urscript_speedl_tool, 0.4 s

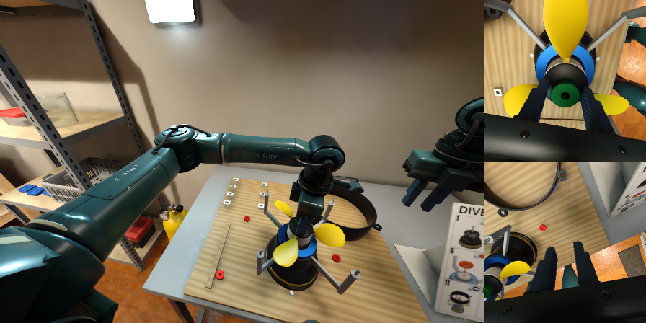R 412 287 268, 0 100 0, 89 0 -45, 24. L 160 368 276, 0 100 0, -37 0 -93, 44. Base. Camera 581, 0 54 84, 100 0 0

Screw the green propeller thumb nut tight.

speedl(in_tool([0.000, 0.000, 0.000, 0.00, 0.00, 0.00]), a=5) # right
rq_move(199) # right
speedl(in_tool([-0.002, 0.001, 0.000, 0.00, 0.01, -2.06]), a=5) # left
rq_move(152) # left
set_base([0.000, 0.000, 0.000])
